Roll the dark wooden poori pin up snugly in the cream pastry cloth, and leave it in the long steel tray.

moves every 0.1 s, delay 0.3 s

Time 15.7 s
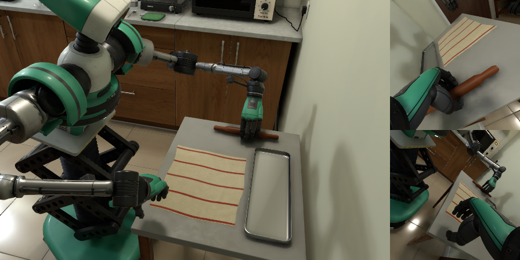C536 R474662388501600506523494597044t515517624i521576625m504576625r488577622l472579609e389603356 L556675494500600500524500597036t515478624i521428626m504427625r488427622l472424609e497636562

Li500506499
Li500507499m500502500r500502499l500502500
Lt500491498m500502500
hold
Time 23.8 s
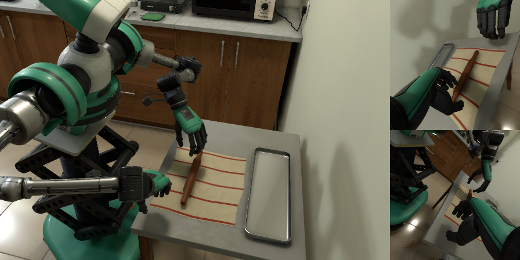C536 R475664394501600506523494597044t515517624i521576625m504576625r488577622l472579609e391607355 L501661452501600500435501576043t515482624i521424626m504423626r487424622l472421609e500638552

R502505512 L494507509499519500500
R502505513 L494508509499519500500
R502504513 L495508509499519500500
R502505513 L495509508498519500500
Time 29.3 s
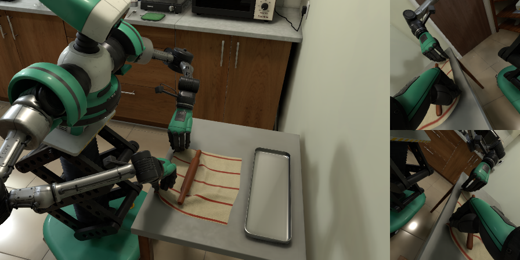C536 R479672414501600506523494597000t515543625i521553626m502549627r488547622l472549609e399620355 L490671464498600494523506597000t513454622i521455624m502449627r487453622l473451610e491638572

R499495499500502504500 L500494501501498504500
R508491497501503507500t506544474 L508490499502497507500
R514488496502504509500 L514488497502496508500
R518488496501506510500 L518489496503494509500
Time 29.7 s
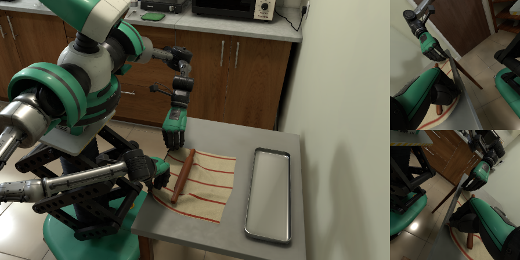C536 R474671415500600506524494597000t515544625i521553626m502549627r488547622l472549609e396616355 L486671465498600494522506597000t512453622i521455624m502448627r487453622l473451610e490637573

R520490496500507510500 L520490497504493510500
R521492496500508511500 L521493497504492511500
R522494495500509512500 L523495496504490511500
R522497495499509512500 L523497495505490511500
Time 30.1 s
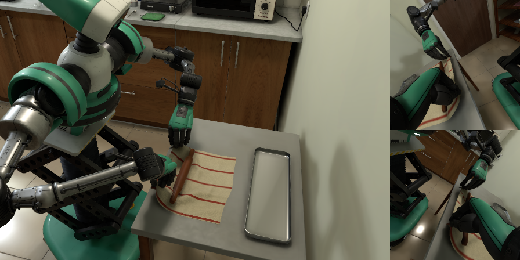C536 R478667414489599509530495595000t516544625i522553626m502549627r488547622l472549609e402623356 L490666464487599497516505599000t512453622i521455624m502448627r487453622l473451610e492636570

R521499496499509512500 L522498496506490511500
R521500497499509512500 L521500496506491510500
R520501497498509511500 L519502496506491510500
R519503497497509510500 L518504496506491509500
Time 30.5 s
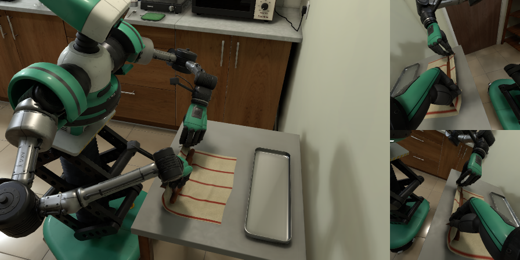C536 R486664412476596512541499591000t516544625i522553626m502549627r488547622l472549609e414631358 L498664462473596500504501600000t512453622i521455624m502448628r487453622l473451610e495636565

R517504497497509510500 L517505496506491508500
R515504497497508509500 L515505496506492507500
R513504498498507507500 L513505497506493506500
R511505499497506506500 L511505497505494504500
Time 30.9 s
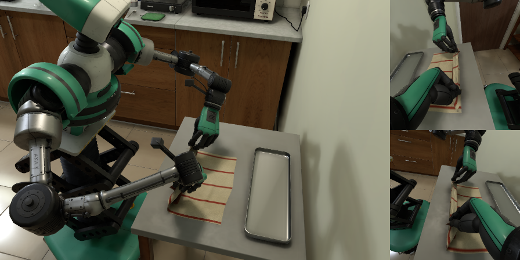C536 R495665411460590515553510584000t516545625i522553627m502550627r488547622l472549609e424635362 L506664460457590504490490599000t512452622i521455624m502448628r487453622l473451610e498635559

R509505499497506505500 L510505498505494503500
R507503499498504504500 L507504499504495503500e503496496
R505503499499503503500i497472486r500501500 L505502499502497502500t508467480i497520489
R503501500t503531484i498480491m502492494r500504500l500504500 Lt506477488i498512494m503511493r500496500l499496500
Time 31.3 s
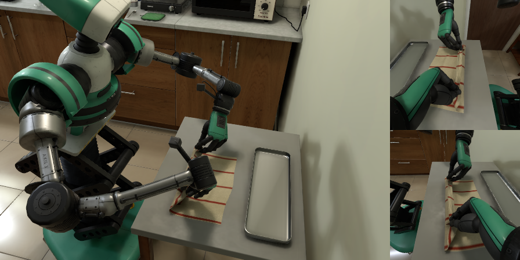C536 R500667409451585517560519577000t516545625i522554627m502549627r488547622l472549609e431636364 L512666458448585507481481596000t512452622i521455624m502448628r487453622l473451610e500635554

Rt501507495i499496497m502504498r499511501l499509500 Lt504499498i500496500m502498497r500493499l499491500
Rt500489499i500508499m501512499r500513500l500515500 L499500500t503515502i501486501m501489499r500489500l499487500
Rt500485500i501511500m501512500r500509500l500510500 Lt502519503i500486501m501489498r501492500l500488500
Rt500484501i500508499m502511500r500507499l500507500 Lt503519503i500489501m501492498r500491500
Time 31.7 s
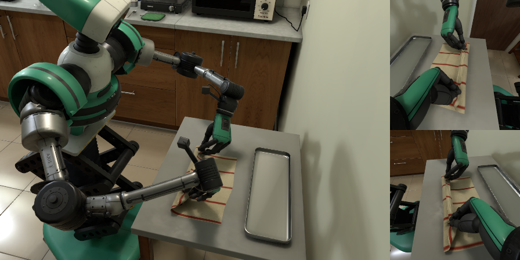C536 R502668409448583518563524574000t515545625i521554627m502550627r488548622l472549609e433636366 L514667458445584507477477594000t513452622i521454624m502448628r487452622l473450610e501634553

Rt500492501i500503500m501504500l501503500 Lt501508501i499495500m501498499r500494500
Rt500498500m501500499r500503500 Lt500501501m500501500
Rt500498500i500501500m500501500r500504500l500504500 L500499500t499501500i499497500m500499500r500496500l500497500
R500498499499501499500t500494500i500506500m500506500r500507500l500508500 L502498501501499499500t499505500i500493500m500494500r500493500l500493500
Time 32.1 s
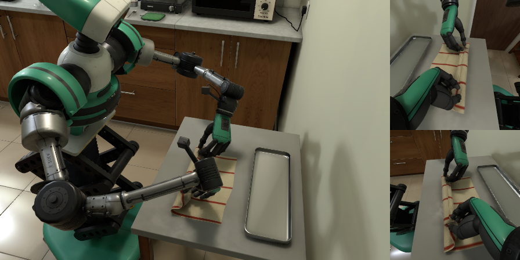C536 R502668409448583518563523574016t515532624i521564626m504562626r487560622l472563609e433636366 L514668458446584507477477595015t515468624i522439626m504436625r488441622l472436610e501634553

R502496497498501498500 L503496502501498498500
R504494494498502497500t500496500 L505494504501497496500t500504500
R505492492497504495500t500499500i500501500l500501500 L507492505501496494500r500498500
R504490488495505493500t500494500i500506500m500506500r500506500l500505500 L506490504501494492500
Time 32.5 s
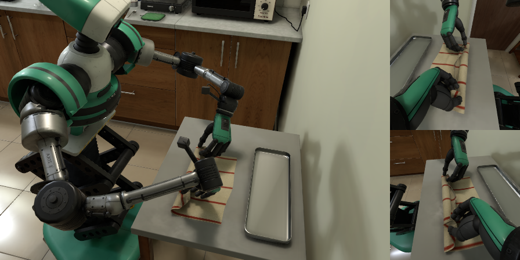C536 R503668409448584518563524574022t515528624i521565625m504565625r487566622l472568610e433636365 L514667458446584507476476594022t515472624i521435625m504435625r487435621l472433610e501634553

R502488485494505492500t500489500i500511500m500511500r500511500l500510500 L502490501501493490500
R500487480494507490500l500510500 L497491498502491488500
R498487475493508488500 L493492495502489487500
R497488472492509487500 L491491493501488486500
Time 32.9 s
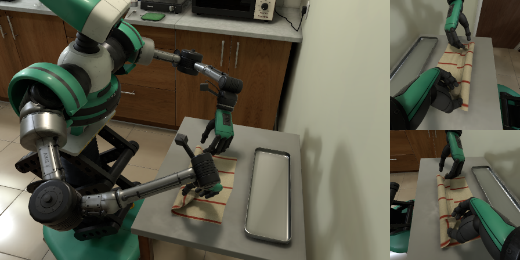C536 R505665405455588516568523569032t515523624i521570626m504571625r487571622l473573610e431634364 L517664459453588505469477592030t515476624i521431625m504431625r487430622l472429610e501632556

R498489472492509487500e470482487 L491491493501488486500
R500495472493510487500 L491492493502487486500
R503500473494511487500 L491492493502487486500
R505505474495511488500 L489493493502488486500
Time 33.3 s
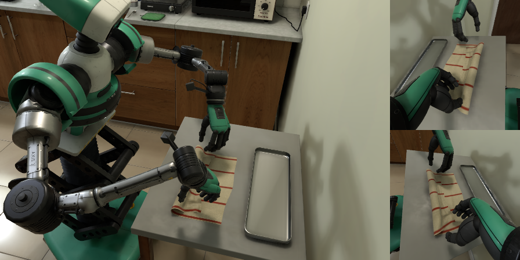C536 R505660395471595510579518559051t515514624i521580626m504580625r487580622l472583610e421629359 L516661458470595501451483586030t515476624i521431625m504431625r487430622l472429610e501629559

R505507476496510488500 L488495492501488487500
R504506481498507491500 L486499490499487487500e506498485
R503504488499505494500 L482503488497486488500
R502502494499503497500 L478508487496486489500
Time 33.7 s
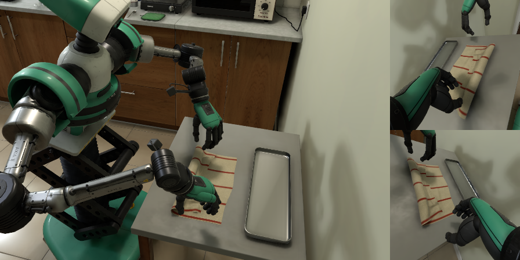C536 R505659385488599503588509546052t515513624i521580626m504580625r487580622l472583610e409622356 L513659455487599499436492576030t515476624i521431625m504431625r487430622l472429610e502627557

L475511487494486489500
L474513486493486489500
L474513485493486489500
L475513485494486489500
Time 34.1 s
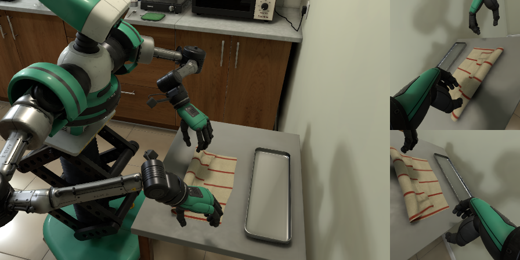C536 R507662377500600500593500537052t515513624i521580626m504580625r487580622l472583610e403619355 L506659450508600495421509560030t515476624i521431625m504430625r487430622l472429610e504628549

L476512485494486490500e496514456
L480510488495489492500
L484506490496492494500e497501470
L482505488496495497500e507464463
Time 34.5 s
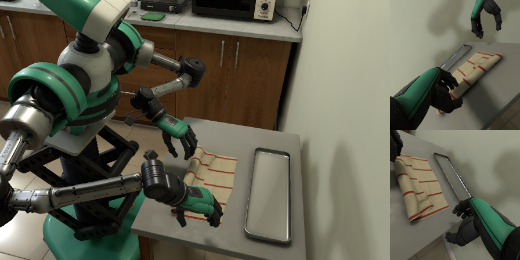C536 R507662377500600500593500537052t515513624i521580626m504580625r487580622l472583610e403619355 L496665444526596489413528541030t515476624i521431625m504430625r487430622l472429610e503635534

L487506493498495496500e512427454
L493507498499493495500e504433457
L496506499499493496500e495462468
L496502498e495485482
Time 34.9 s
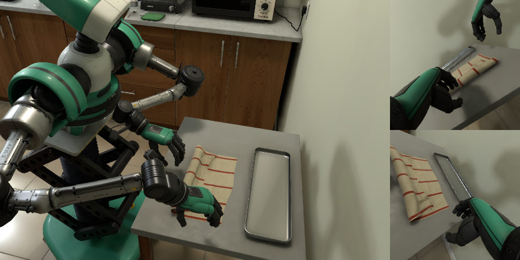C536 R507661377500600500593500537052t515513624i521580626m504580625r487580622l472583610e403619355 L488668439536592485412539527030t515476624i521431625m504430625r487430622l472429610e502632518

L498500500500499500500e498495494
hold
L500499500500500500500
Li500499500
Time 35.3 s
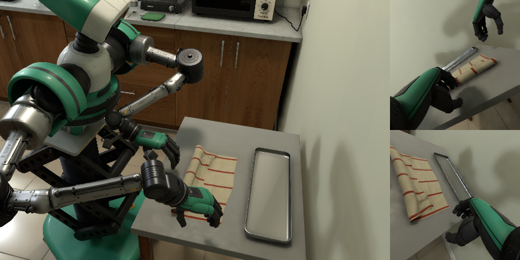C536 R507662377500600500593500537052t515513624i521580626m504580625r487580622l472583610e403619355 L486670438543589487413545519030t515476624i521431625m504430625r487430622l472429610e502613505

Lt515494500i500489501m500495502r500499500
Lt539476493i502464497m499477504r499488502l499495500
Lt550456477i504445486m499443496r497460499l496485498
Lt537442462i505441473m500429480r496442488l490463488
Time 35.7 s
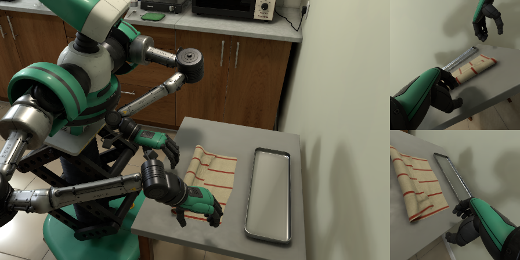C536 R507662377500600500593500537052t515513624i521580626m504580625r487580622l472583610e403619355 L486670438543589487413545519030t515476624i521430625m504430625r487430622l472429610e502613504

Lt504441455i503463478m501448479r497447480l490458480
Lt490462470i501485488m501476484r498469482l493468480
Lt486481486i501494493m501491492
Lt492494497m500494493r499491491l499493493
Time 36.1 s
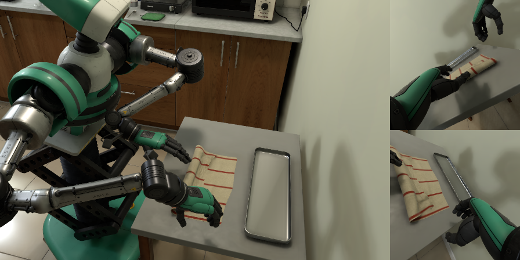C536 R507662377500600500593500537052t515513624i521580626m504580625r487580622l472583610e403619355 L486670438543589487413545519044t572425596i526368608m504365618r484381617l465402604e502613504

L500501500m500495494
L501506500t498499500
L502512499t501501500e500513502
L503519499t501500499e499522504
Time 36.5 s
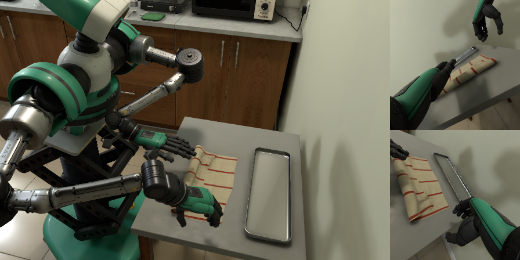C536 R507662377500600500593500537052t515513624i521580626m504580625r487580622l472583610e403619355 L486670438543589487413545519029t557397575i527358598m504349604r482358601l460378586e502613504

L503524499t500500499e498527505
L503525498e497527506
L502523498e496526506
L502518499e497520505
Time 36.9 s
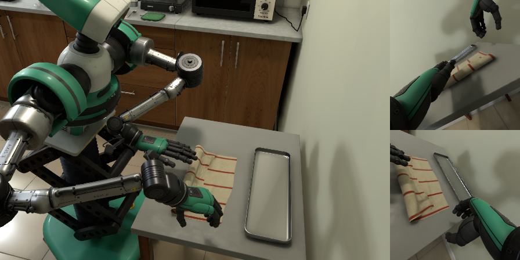C536 R507662377500600500593500537052t515513624i521580626m504580625r487580622l472583610e403620355 L487676438543589487413545519030t557397575i527357597m504347602r482355598l460377585e502618505

L501513500e497515504
L500508500
L500505500
hold
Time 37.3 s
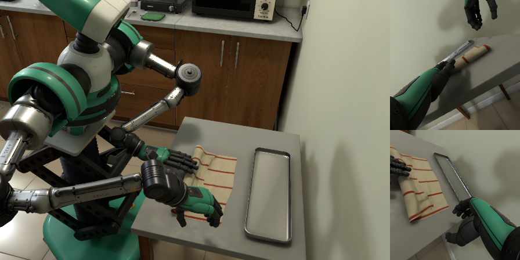C536 R507662377500600500593500537052t515513624i521580626m504580625r487580622l472583610e403619355 L488684437543589487413545519030t556396574i527357597m504347602r482355598l460377585e500628507

hold
Lr500502503
Lr501503504
L499501500i499502503
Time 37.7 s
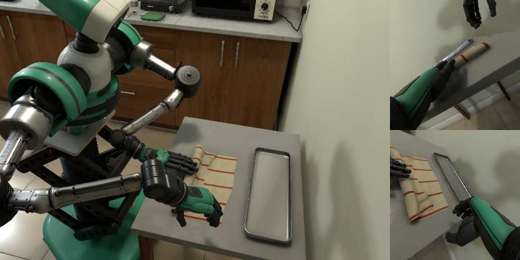C536 R507662377500600500593500537052t515513624i521580626m504580625r487580622l472583610e403619355 L488687437544589487413545519030t556396574i527356595m504347602r482353595l460377585e500631508

Lr501504504
Lr500504505
Lr500505505
Li500503503
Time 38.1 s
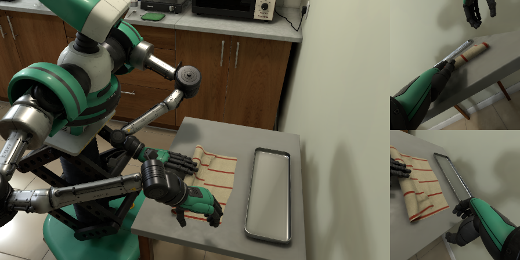C536 R507662377500600500593500537052t515513624i521580626m504580625r487580622l472583610e403619355 L488687437544589487413546519030t556396574i527355595m504347602r482353595l460377585e500631508

Lr501505505
Lr501505505
L501502500i500502503r501505505
L502503500r501505506
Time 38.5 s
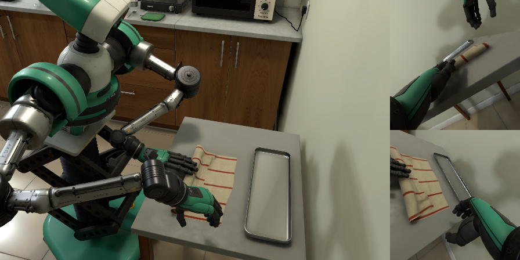C536 R507662377500600500593500537052t515513624i521580626m504580625r487580622l472583610e403619355 L488687437544589487413546519030t556396574i527356596m504347602r482354596l460377585e499631508

L507503499
L512503498i500503503
L517503496
L521503496r501506506
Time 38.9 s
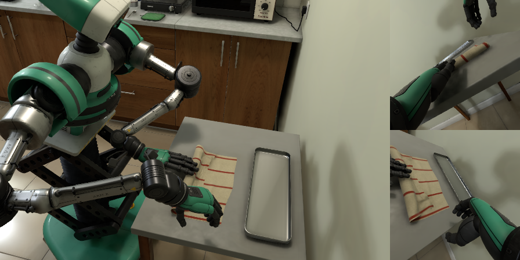C536 R507662377500600500593500537052t515513624i521580626m504580625r487580622l472583610e403619355 L488687437544589487413546519030t556396574i527356596m504347602r482354596l460377585e500631508

L524502495l500501500e505493508
L525502495r500504504l500503503e505492508
L526502495i500499499r500502502e504493508
L526502495i500498498r499500501l500504504e504494508
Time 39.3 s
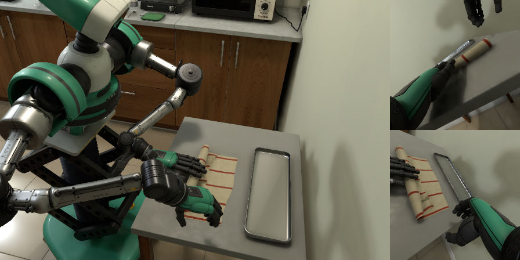C536 R507661377500600500593500537052t515513624i521580626m504580625r487580622l472583610e403619355 L496687435544589487413546519029t556396574i527358599m504347602r483357599l460375582e501629510

L528502495r499498499l500504504e504495508
L530502495t499500502r499496497l500503503e503495507
L533502494t499501503r500497496l500502502e503495506
L536502494t498501504r500498497l500499500e502495505
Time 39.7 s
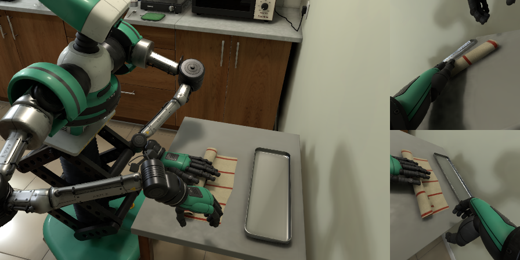C536 R507662377500600500593500537052t515513624i521580626m504580625r487580622l472583610e403619355 L506687432544589487413545519029t556396572i527357598m504347602r483359602l460377585e503626512

L537502494500500500500r500500499l500498499e502496503
L537503494t497501504r500501500e501497501
L537503494500500499500t497501504r500497496l500499499e500499499
L538504494t499502503e499500498
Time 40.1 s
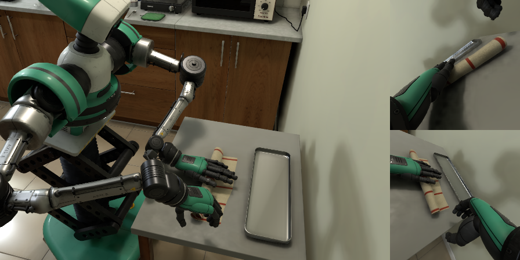C536 R507661377500600500593500537052t515513624i521580626m504580625r487580622l472583610e403620355 L520687429543589486413545519029t557396573i527357597m504347602r483358601l460378586e504624515

L537505494500500498500e499501496
L535506494t499500501e499502494
L531505494501500498500t501500500e498502493
L527505495501500498500e497503493
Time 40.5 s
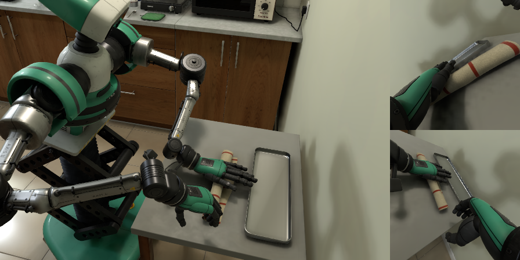C536 R507661377500600500593500537052t515513624i521580626m504580625r487580622l472583610e403619355 L535686426545588486413547519030t554397576i527357597m504347602r483358602l460377585e504622515

L523504497500500497500e498503494
L519502497t501500499r500501500
L514500497r499497496
L511496498t501499498
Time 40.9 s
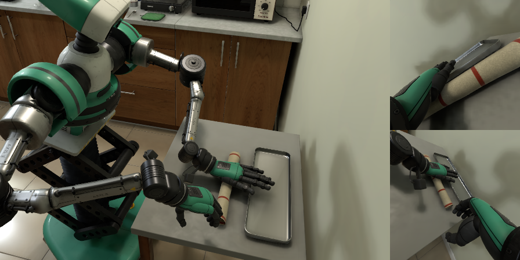C536 R507661377500600500593500537052t515513624i521580626m504580625r487580622l472583610e403619355 L547686423546588486414548519030t555397576i527357597m504347602r483358601l460377585e504622513

L506489502500500498500t500499499
L502481507
L497478517t500500499r500497496e507484519
L494479530t501500500e508482531
